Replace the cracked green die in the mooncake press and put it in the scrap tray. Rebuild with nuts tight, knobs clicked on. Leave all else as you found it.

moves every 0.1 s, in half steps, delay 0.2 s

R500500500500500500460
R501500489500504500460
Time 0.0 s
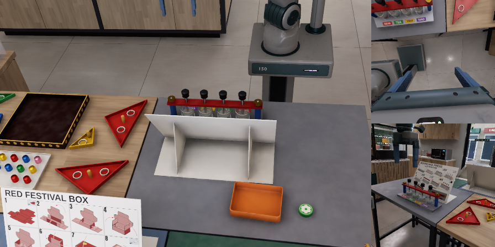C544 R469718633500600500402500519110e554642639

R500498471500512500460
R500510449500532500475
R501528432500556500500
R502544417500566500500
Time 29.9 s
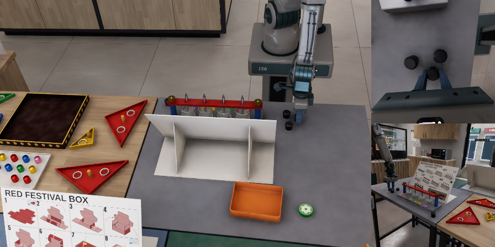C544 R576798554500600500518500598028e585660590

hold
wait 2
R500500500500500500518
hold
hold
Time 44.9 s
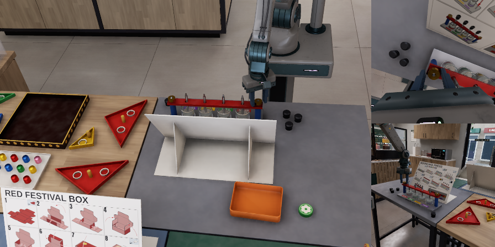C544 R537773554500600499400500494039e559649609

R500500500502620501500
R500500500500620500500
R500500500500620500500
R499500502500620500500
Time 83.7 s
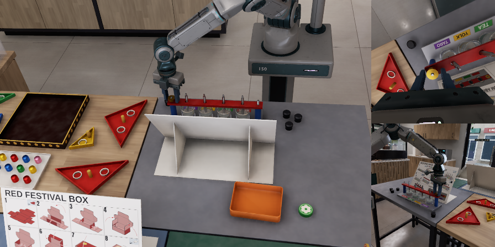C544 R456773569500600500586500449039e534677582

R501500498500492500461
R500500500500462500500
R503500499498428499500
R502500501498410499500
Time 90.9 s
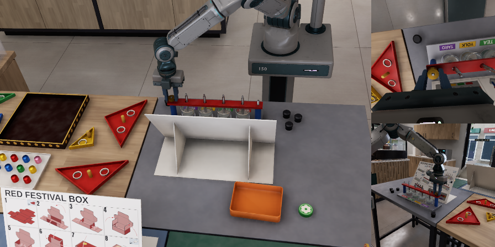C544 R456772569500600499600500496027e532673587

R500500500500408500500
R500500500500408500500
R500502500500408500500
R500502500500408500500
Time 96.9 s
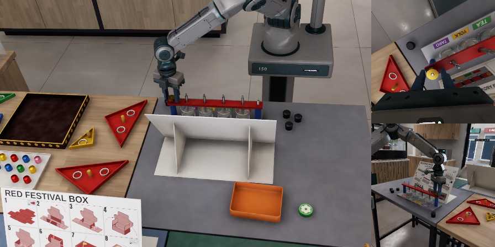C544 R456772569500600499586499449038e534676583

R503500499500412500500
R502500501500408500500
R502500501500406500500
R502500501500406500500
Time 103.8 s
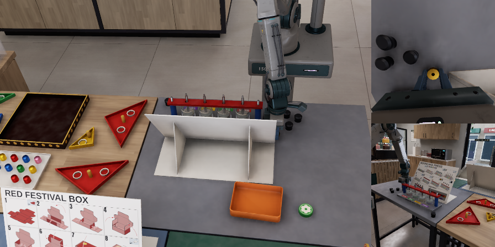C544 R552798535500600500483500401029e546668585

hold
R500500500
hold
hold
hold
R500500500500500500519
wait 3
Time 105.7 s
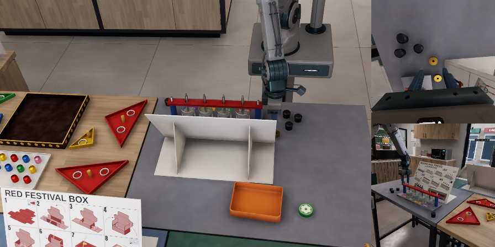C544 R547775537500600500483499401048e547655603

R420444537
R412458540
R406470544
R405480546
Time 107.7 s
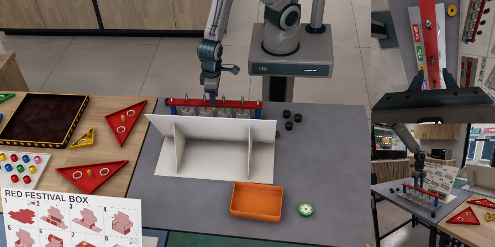C544 R496774561500600500483500401048e529656617

hold
hold
hold
R500500500498500499460
R500500500498500499460
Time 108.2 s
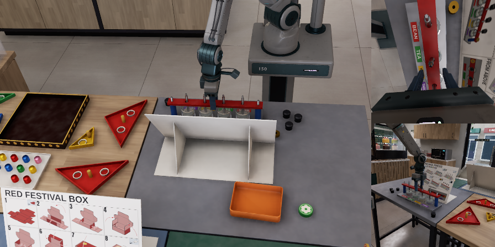C544 R496776561500600500483500401048e528657616

R500500500500500500464
R500500500
hold
hold
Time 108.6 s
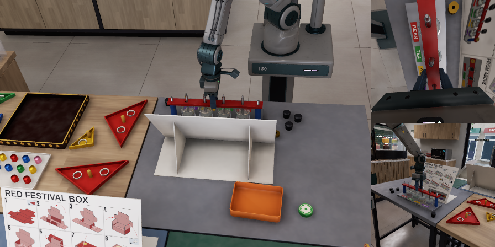C544 R496776561500600500483500401031e528657616

R500490500
R500480500
R500470500
R500464500
R498460499
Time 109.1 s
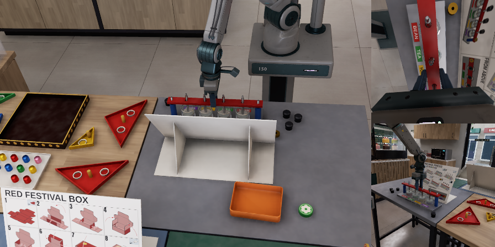C544 R496773562500600500483500401031e529656618

R500456500
R500452504
R501452512
R507478532
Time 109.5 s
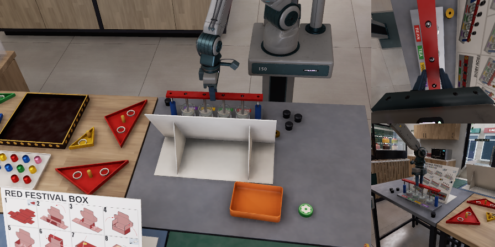C544 R496764562500600500483500401031e533653621

R513510557
R513542575
R514560578
R514574573500502500500
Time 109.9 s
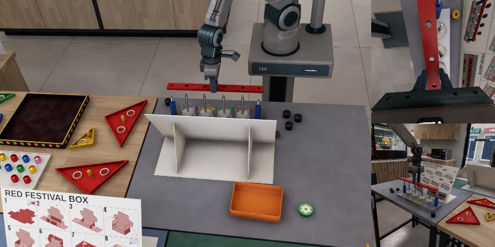C544 R498765572500600500483500401031e537649626

R514582564
R512590550
R507594532
R503582517
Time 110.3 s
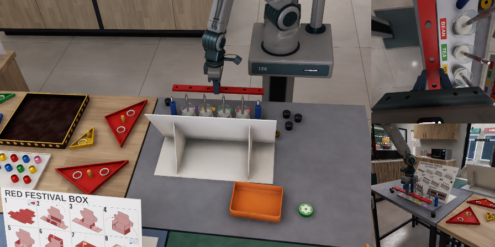C544 R501783586500600499482499402031e531652626

R503562508
R502540501
R502524501
R500510500
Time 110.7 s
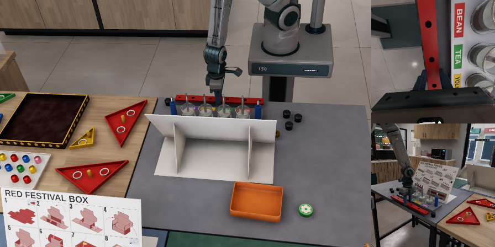C544 R501797588500600499482499402031e522660618

hold
hold
R500498500
hold
hold
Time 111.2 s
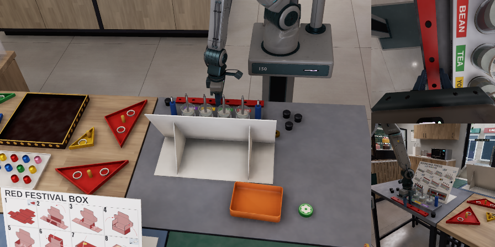C544 R501799588500600500482500402031e522660618

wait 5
R500500500500500500516
hold
hold
hold
hold
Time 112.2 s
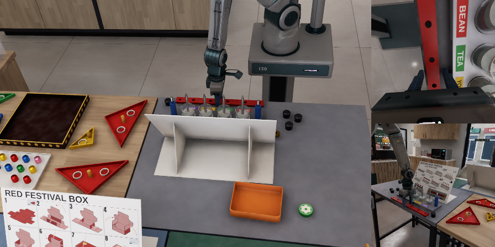C544 R501799588500600500482500402047e522660618

hold
R500480500
R500454500
R499428502
R501412498
R501404494
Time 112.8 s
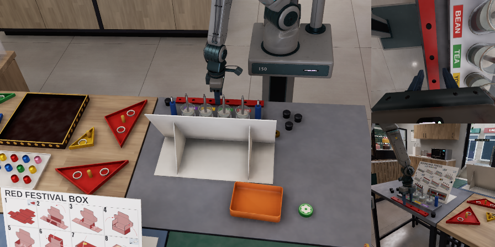C544 R501790588500600500482499402047e527655623

R502404486
R504410469
R505418452
R508434433
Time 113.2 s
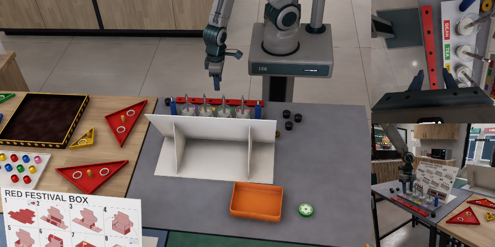C544 R502769585499600500482500402047e540647631

R510452418
R511470412
R509486416
R508508442
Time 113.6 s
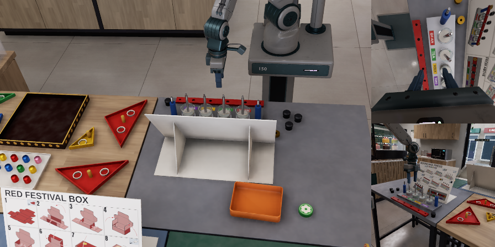C544 R504758569500600500482500402047e542647628

R505522467
R502518487
hold
hold
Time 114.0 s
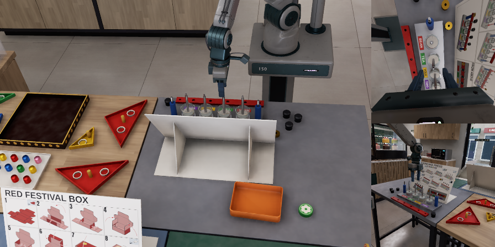C544 R505761560500600500482500402047e538650622

R500500500
hold
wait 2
R500516500
R501532498
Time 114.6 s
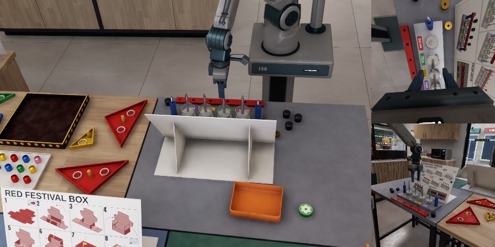C544 R505761560500600500482500402047e538650622

R501544498
R500546500
R502538501
R502528501
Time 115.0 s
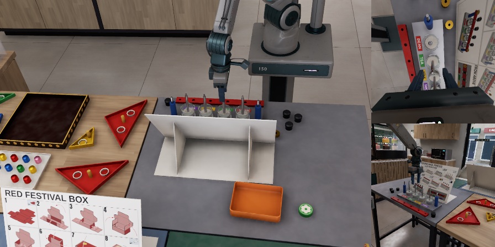C544 R505768560500600500482500402047e534653619

R500514500
hold
hold
hold
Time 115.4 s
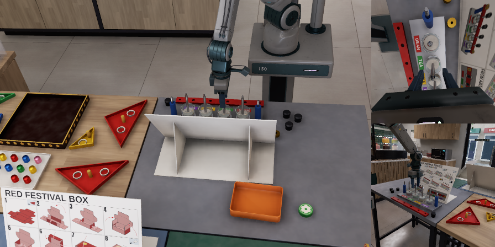C544 R505773560500600500482500402047e532654617

R500500500500500500460
R500500500500500500460
R500500500500500500460
R500500500500500500486
hold
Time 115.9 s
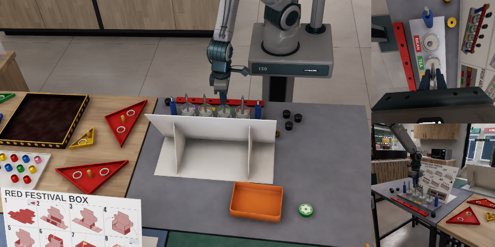C544 R505773560500600500482500402009e533654617

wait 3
R500476500
R500452500
R502434501
R504426502
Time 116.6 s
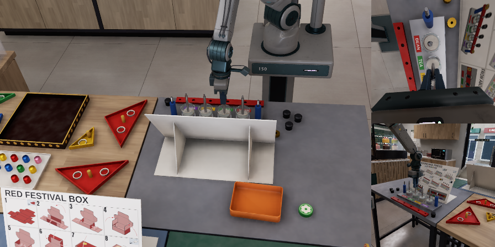C544 R505770560500600500482500402009e535652619

R513414502
R527406504
R553414510
R575432516
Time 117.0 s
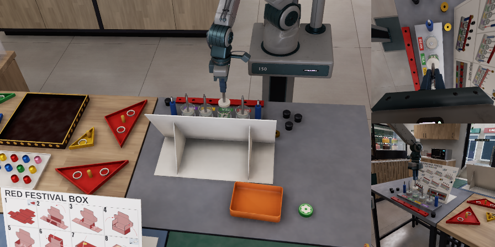C544 R507753560500600500482500402009e545647626

R593462520
R601486520
R603508520
R601524520
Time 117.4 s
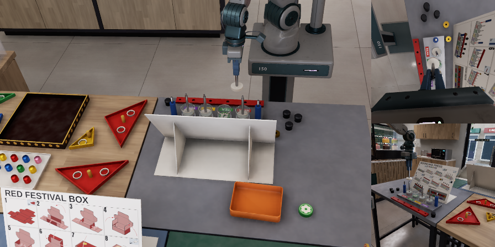C544 R524741564499600500482499402009e561642634

R593544520
R583562517
R566580514
R550592511
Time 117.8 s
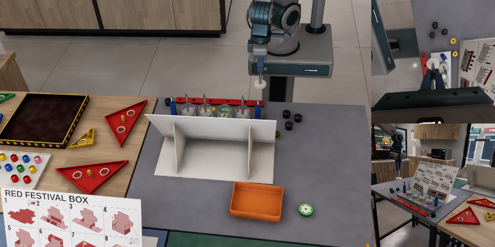C544 R545748568499600500482500402009e568641637

R532598507501500498500
R521600503
R510586503
R504566502
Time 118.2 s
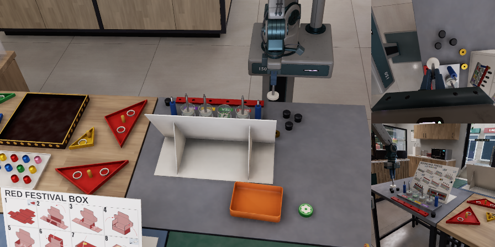C544 R554768570500600500482500402009e557644624

R501542503
R500524500e484512479
R500510500
hold
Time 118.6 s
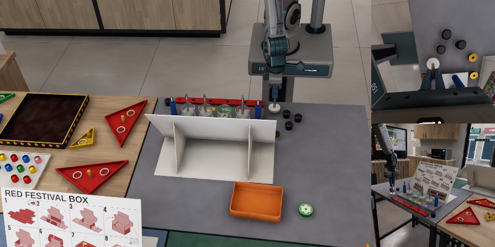C544 R555781570500600500482500402009e552648615

hold
R500500500500500500540
R500500500500500500540
R500500500500500500540
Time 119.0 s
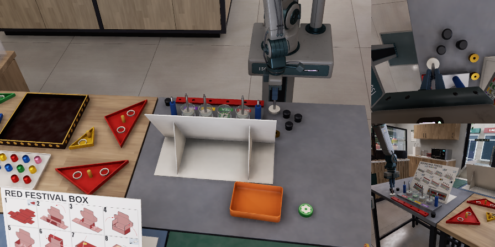C544 R555782570500600500482500402009e551648615

R500500500500500500524
hold
hold
hold
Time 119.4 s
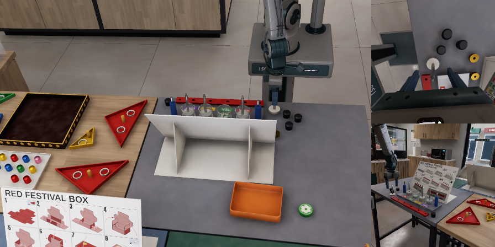C544 R555782570500600500482500402072e551648615

hold
R500476500
R496448498
R486422498
R471414495
R443430489
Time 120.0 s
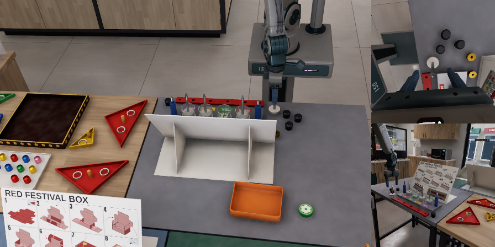C544 R555774570500600500482500402072e556645624

R418454481
R399474479
R395486479
R397492480
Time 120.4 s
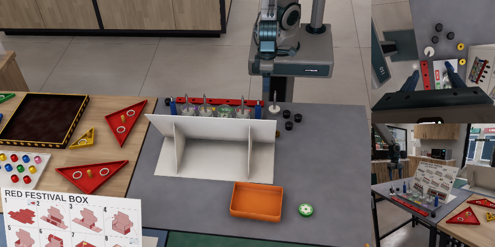C544 R541761567500600500482500402072e555643629

R397496480
R399510480
R407530480
R427560485
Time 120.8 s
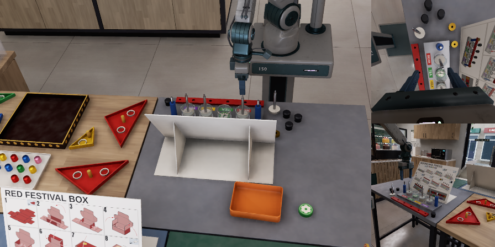C544 R519759562500600500482500402072e543648625

R453580491
R478576494
R495556497
R502530501
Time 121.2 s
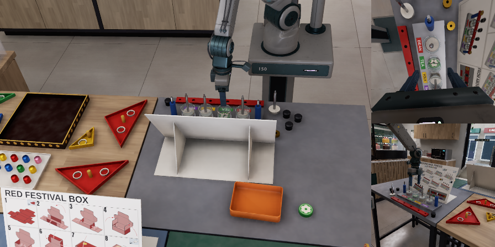C544 R505773560501600500482500402072e530656617

hold
hold
hold
hold
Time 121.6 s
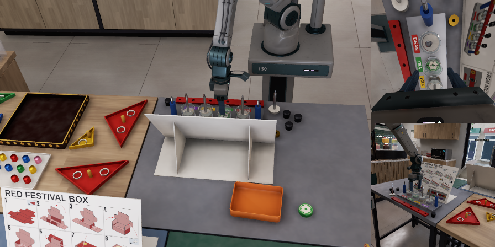C544 R505778560500600500482500402072e529657616

R501522503
R500542504
R499546502
R500534500
